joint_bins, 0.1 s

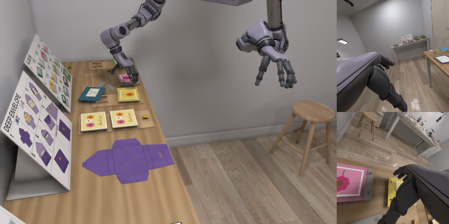R joints -20 39 109 64 -86 -103, 265 -383 71, 14 -13 -98, -34 92 -17, 96, tips 15 -21 118, 27 115 119, 5 115 120, -17 116 117, -42 110 98. L joints -27 6 138 -43 -74 78, 329 401 300, 45 18 -87, -30 -89 -34, 96, tips 15 12 123, 26 -105 124, 5 -106 125, -16 -106 122, -40 -102 103. Torso joints 683. Base. Camera 1340 712 752, -69 -51 -50, -61 79 3

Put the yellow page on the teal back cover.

128 128 128 128 128 128 255 128 128 128 128 128 128 128 128 128 128 128 128 128 128 128 128 128 128 128 128 128 255 128 128 128 128 128 128 128 128 128 128 128 128 128 128 128 128 120 133 139
